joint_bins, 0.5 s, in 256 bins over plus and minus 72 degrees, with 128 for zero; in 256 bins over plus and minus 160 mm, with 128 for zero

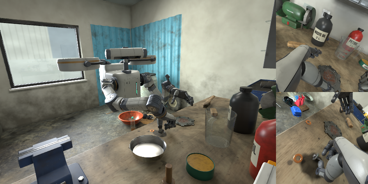R joints 76 23 -54 46 98 -94 -77, 532 -115 5, -1 3 -100, -14 99 3, 7, tips 18 31 106, 18 63 108, 6 43 74, -10 40 66, -22 39 59. L joints 18 26 -10 138 19 -79 87, 477 115 99, 54 -68 -50, -81 -58 -8, 96, tips 15 12 123, 21 -106 124, 4 -106 125, -13 -107 122, -28 -104 102. Torso joints 501. Camera 972 -635 393, -76 61 -24, 63 77 -4

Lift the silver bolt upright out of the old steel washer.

126 128 128 127 127 130 126 19 128 128 128 128 128 128 128 128 128 128 128 128 128 128 128 128 128 128 128 128 128 128 255 128 128 128 128 128 128 128 128 128 128 128 128 128 128 128 128
